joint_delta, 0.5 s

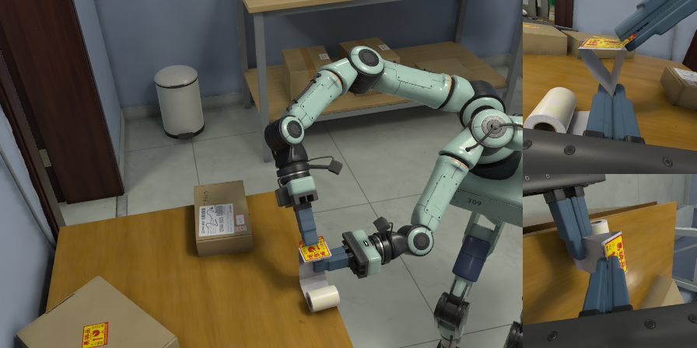R joints 59 45 68 68 -23 57 26, 504 -336 126, 44 52 -73, 47 56 68, 0. L joints -70 99 -65 72 -163 48 39, 499 -321 60, 76 -65 2, -65 -76 -1, 5. Torso joints 276. Camera 1183 48 875, -65 -47 -60, -55 83 -6

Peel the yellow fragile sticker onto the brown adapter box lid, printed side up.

R499498502496503505501499 L501502501500500499500498
